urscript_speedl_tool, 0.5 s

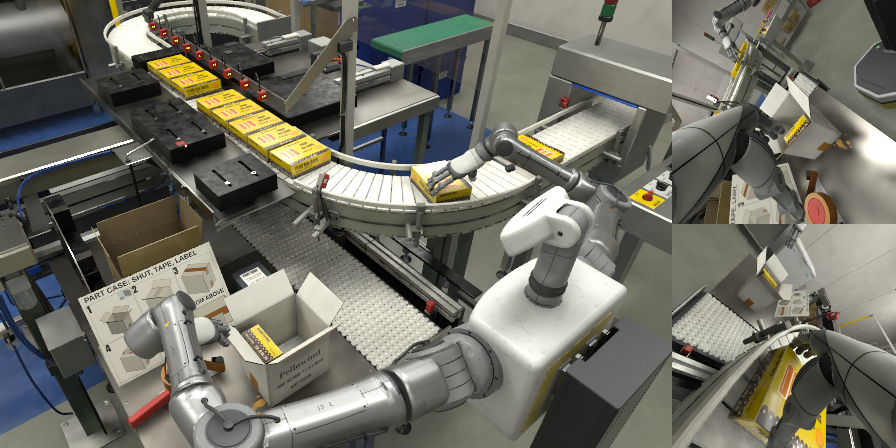R 394 936 1383, -12 93 35, -93 2 -36, 104, tips 6 -30 124, 25 130 123, 6 130 124, -11 131 120. L -309 1001 765, -21 94 26, -79 0 -62, 104, tips 9 10 133, 25 -112 135, 6 -113 135, -11 -113 131. Base. Camera 1362, 1 62 78, 100 -1 0

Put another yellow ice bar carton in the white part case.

speedl(in_tool([0.002, 0.001, 0.007, 0.00, 0.00, 0.00]), a=5) # right
rq_move(0) # right
set_thumb([0.001, 0.006, 0.002]) # right
set_index([0.000, 0.007, -0.005]) # right
set_middle([0.000, -0.003, 0.002]) # right
set_ring([0.000, -0.017, 0.012]) # right
speedl(in_tool([0.000, 0.000, 0.000, 0.00, 0.00, 0.00]), a=5) # left
rq_move(0) # left
set_thumb([0.000, 0.000, 0.000]) # left
set_index([0.000, 0.000, 0.000]) # left
set_middle([0.000, 0.000, 0.000]) # left
set_ring([0.000, 0.000, 0.000]) # left
set_base([0.000, 0.000, 0.000])
